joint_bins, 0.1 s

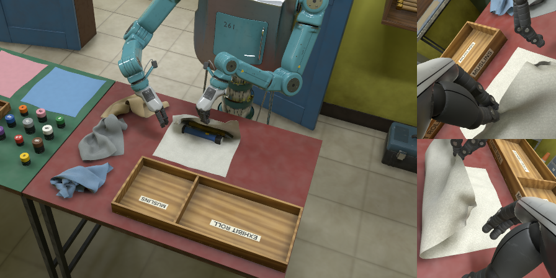R joints 27 33 -19 99 64 -83 -19, 440 -208 846, -28 9 -96, 66 74 -12, 67, tips 15 6 124, 21 88 126, 4 88 125. L joints 32 -2 -48 105 1 -96 32, 435 -33 881, -7 3 -100, -95 30 8, 0, tips 14 -43 125, 22 -49 125, 4 -45 125. Torso joints 321. Base. Camera 1647 282 2025, -69 -17 -70, -29 95 6

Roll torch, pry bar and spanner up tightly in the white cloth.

119 131 134 139 122 133 141 180 128 128 128 128 128 128 128 128 128 133 127 130 120 136 127 128 0 128 128 128 128 128 128 128 128 128 127 128 128 128
